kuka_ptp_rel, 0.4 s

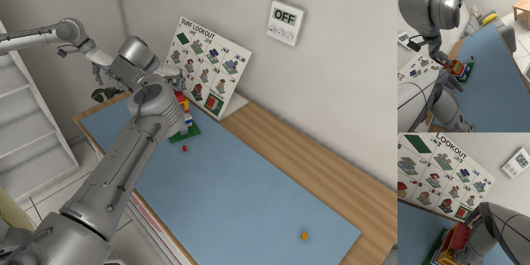R joints 100 3 -90 61 67 -87 106, 721 163 946, -1 -4 -100, 90 -44 1, 38, tips 13 14 134, 16 87 135, 7 49 67, -11 47 60. L joints 47 82 -40 106 111 -63 -35, 591 376 946, 0 0 -100, -41 91 0, 52, tips 11 -4 134, 16 -97 135, 7 -47 80, -11 -43 71. Torso joints 655. Base. Camera 182 -453 1585, 51 46 -73, 66 -75 0

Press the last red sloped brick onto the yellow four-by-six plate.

R: PTP_REL {A1 0.93, A2 1.19, A3 0.98, A4 1.71, A5 0.28, A6 -1.15, A7 0.13}
R: GRIP(39.7)
R: SET_thumb({thumb_x -1.5, thumb_y -33.2, thumb_z 6.7})
R: SET_index({index_x -3.7, index_y 33.1, index_z 6.7})
L: PTP_REL {A1 -0.13, A2 0.40, A3 0.13, A4 0.64, A5 0.02, A6 0.27, A7 0.28}
L: GRIP(51.7)
